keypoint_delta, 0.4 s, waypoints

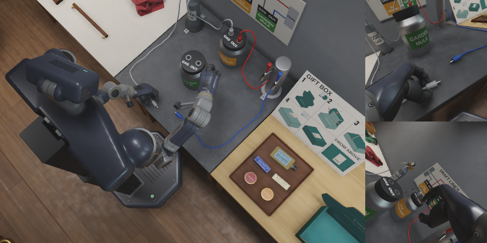R 16 1273 568, 32 79 52, 0 -55 83, 31, tips 15 24 124, 24 69 125, 6 70 125, -10 40 66, -22 39 60. L -276 1540 564, 28 93 -23, -80 9 -60, 18, tips 15 -30 125, 24 -62 125, 6 -63 125, -10 -40 66, -22 -39 59. Base. Camera 1556, -8 96 28, 100 8 0

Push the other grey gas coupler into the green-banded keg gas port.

R508532452426516494462516498t500500500i500500500m500500499r500500500l500500500 L501504501504498501496499495t500499500i500501500m500508500r500500500l500500500 B500500500
